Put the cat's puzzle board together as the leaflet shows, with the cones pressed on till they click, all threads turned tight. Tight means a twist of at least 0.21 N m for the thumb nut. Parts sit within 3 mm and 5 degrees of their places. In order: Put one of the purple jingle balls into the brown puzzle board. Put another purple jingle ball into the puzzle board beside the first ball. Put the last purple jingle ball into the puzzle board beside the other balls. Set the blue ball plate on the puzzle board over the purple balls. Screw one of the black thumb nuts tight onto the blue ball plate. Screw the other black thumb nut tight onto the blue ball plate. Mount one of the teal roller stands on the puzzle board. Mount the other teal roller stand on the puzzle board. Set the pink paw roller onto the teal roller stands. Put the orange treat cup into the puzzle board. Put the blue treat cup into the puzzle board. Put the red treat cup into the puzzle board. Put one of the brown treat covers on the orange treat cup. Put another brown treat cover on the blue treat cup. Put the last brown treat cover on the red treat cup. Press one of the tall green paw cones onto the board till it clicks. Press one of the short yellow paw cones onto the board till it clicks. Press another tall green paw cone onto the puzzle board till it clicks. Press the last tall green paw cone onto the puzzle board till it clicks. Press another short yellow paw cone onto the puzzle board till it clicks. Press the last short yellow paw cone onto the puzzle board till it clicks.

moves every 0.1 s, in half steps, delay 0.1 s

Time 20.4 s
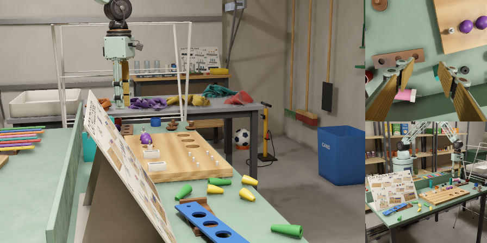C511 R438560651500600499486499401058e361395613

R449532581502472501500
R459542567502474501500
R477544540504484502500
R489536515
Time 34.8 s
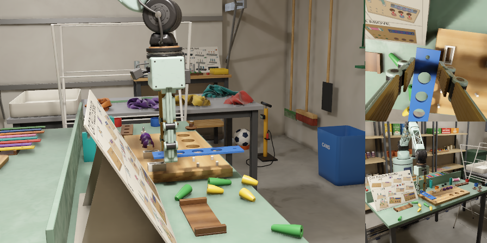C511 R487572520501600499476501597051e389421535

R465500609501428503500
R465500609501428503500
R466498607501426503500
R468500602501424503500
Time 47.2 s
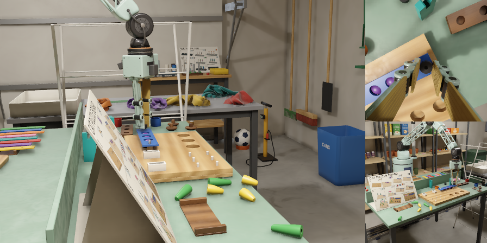C511 R460576629499600500548500588029e378412601

R503500499499582497500
R503500499500584500500
R502500501500584500500
R503500499500584500500
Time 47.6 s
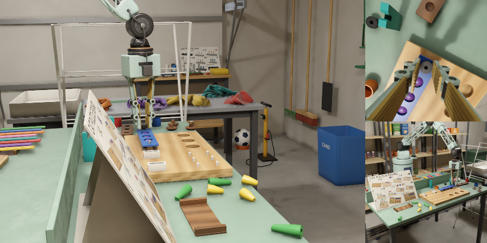C511 R460576629500600500590500544029e378412601

R503500499498584499500
R503500499500584500500
R502500501500582500500
R503500499500584500500
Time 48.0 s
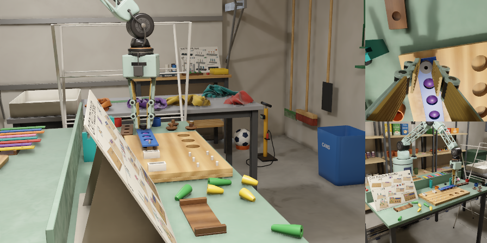C511 R460576629499600500598501483029e378412601

R501500498500584500500
R501500498500584500500
R500500500500584500500
R500500500499564502510
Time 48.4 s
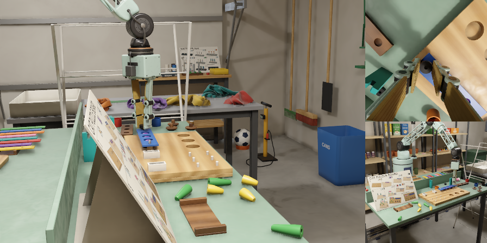C511 R460576629500600501570501429029e378412600

R500498500500532500500
hold
hold
hold
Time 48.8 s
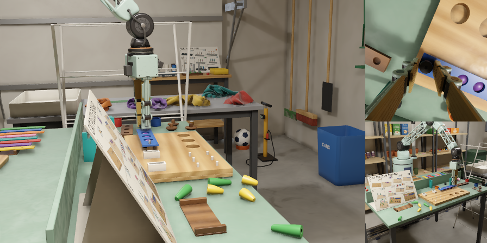C511 R460576629500600500546500411039e378412601

R500502500
R500500500500482500500
R500500500500450500500
R500500500500426500500
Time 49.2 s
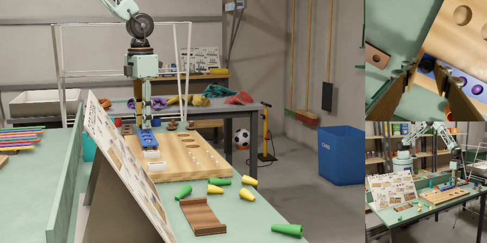C511 R461576629500600500554500416039e378412601

R500500500500418500500
R500500500500418500500
R500500500500418500500
R500500500500420500500
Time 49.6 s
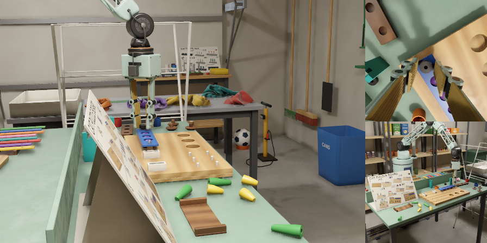C511 R460576629500600500592500461039e378412601

R500500500500420500500
R500500500500418500500
R500500500500418500500
R500500500500418500500
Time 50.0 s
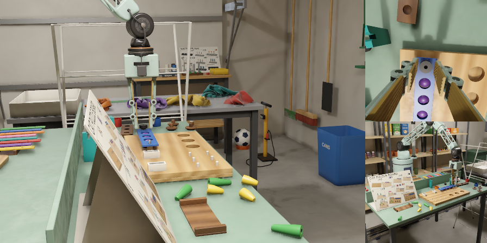C511 R461576629500600500598500521039e378412601

R500500500500420500500
R500500500500420500500
R500500500502418501500
R500500500502418501500
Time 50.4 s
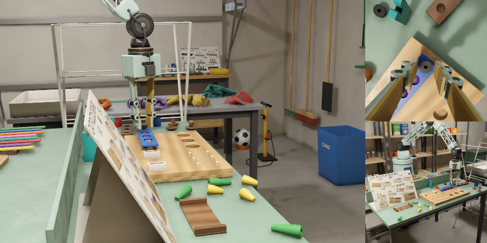C511 R460576629500600500569500573039e378412601

R500500500500420500500
R500500500500420500500
R500500500500418500500
R501500498501420498500
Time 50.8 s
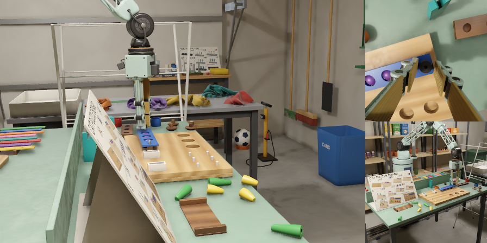C511 R460576629499600500516500599039e378412601

R500500500501420498500
R500500500500420500500
R500500500500418500500
R500502500500418500500
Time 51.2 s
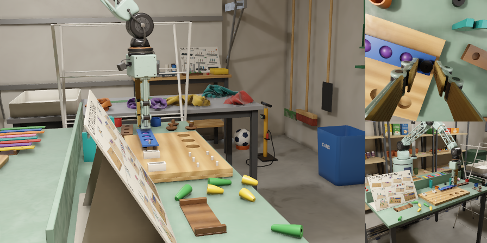C511 R461576629500600500457500590039e378412600

R500498500500418500500
R502500501500420500500
R500500500500420500500
R500500500500418500500
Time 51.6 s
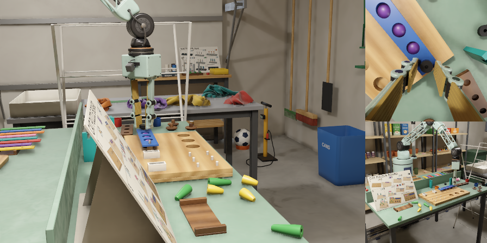C511 R461576629500600500413499550039e378412601

R500500500500418500500
R500500500500420500500
R500500500501420498500
R500500500501418498500
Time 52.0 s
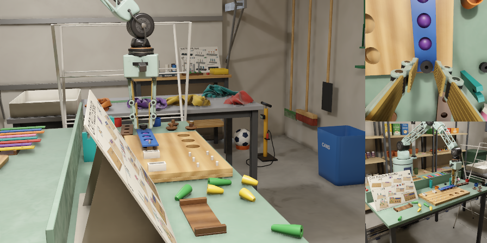C511 R461576629500600500400500492039e378412601

R500500500500418500500
R500500500500420500500
R500500500500420500500
R500500500500418500500
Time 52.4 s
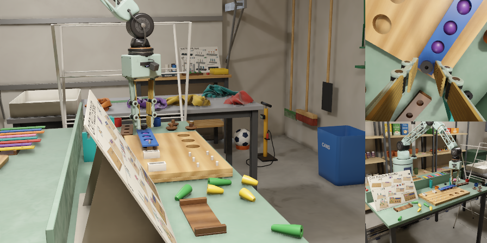C511 R461576629500600500423500437039e378412601

R500500500500418500500
R500500500500426500500
R500500500500456500500
hold
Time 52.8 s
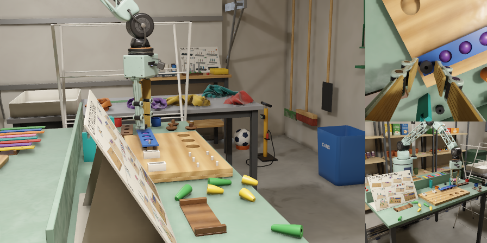C511 R461576629500600500468500405039e378412601

hold
R500500500500502500461
hold
hold
